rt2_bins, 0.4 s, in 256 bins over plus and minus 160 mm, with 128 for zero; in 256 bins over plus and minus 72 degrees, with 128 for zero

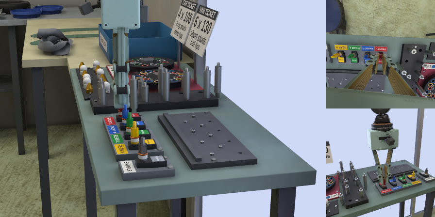R 769 -390 871, 0 0 -100, 100 -10 0, 13. Camera -410 -229 1208, 93 -20 -29, -21 -98 0

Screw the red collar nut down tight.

0 128 128 128 127 129 64 241
